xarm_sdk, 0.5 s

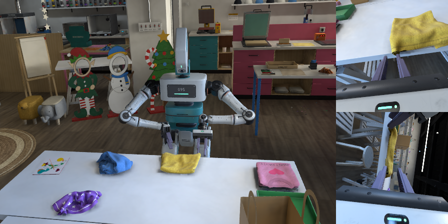R 417 -35 797, 93 36 -6, 7 0 100, 36. L 463 171 767, 82 3 -58, 4 -100 0, 30. Base. Camera 2219 350 1725, -91 -20 -35, -20 98 -4
right.set_servo_cartesian([416.6, -35.4, 796.7, 93.6, -1.3, 110.8])
right.set_gripper_position(238)
left.set_servo_cartesian([463.1, 170.9, 766.7, 179.8, -54.8, 2.3])
left.set_gripper_position(200)
base.move(0.0, 0.0, 0.0)

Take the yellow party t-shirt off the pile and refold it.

left.set_servo_cartesian([472.6, 173.8, 767.3, 180.0, -54.9, 2.0])
left.set_gripper_position(197)
base.move(0.1, 0.0, 0.0)
